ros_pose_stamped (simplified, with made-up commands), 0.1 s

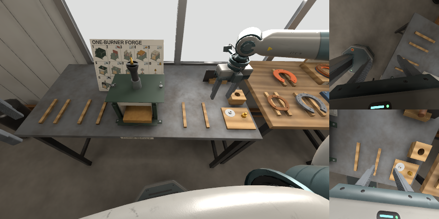R 498 -363 884, 0 1 -100, -10 -99 -1, 67. L 412 413 987, 0 0 -100, 94 35 0, 96. Base. Camera 127 -14 1349, 59 -11 -80, -19 -98 0
right_pose: {position: {x: 0.4978, y: -0.3634, z: 0.8841}, orientation: {x: -0.999, y: 0.052, z: -0.001, w: 0.006}}
right_gripper: {position: 0.0675}
left_pose: {position: {x: 0.4122, y: 0.4128, z: 0.9869}, orientation: {x: 0.570, y: 0.822, z: 0.000, w: 0.002}}
left_gripper: {position: 0.0956}
base: {forward: 0.0000, left: 0.0000, turn_left: 0.000}

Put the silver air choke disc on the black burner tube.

right_pose: {position: {x: 0.4773, y: -0.4258, z: 0.8383}, orientation: {x: -0.995, y: -0.096, z: -0.003, w: 0.001}}
left_pose: {position: {x: 0.4122, y: 0.4129, z: 0.9867}, orientation: {x: 0.570, y: 0.822, z: 0.000, w: 0.001}}
base: {forward: -0.0001, left: -0.0001, turn_left: 0.000}
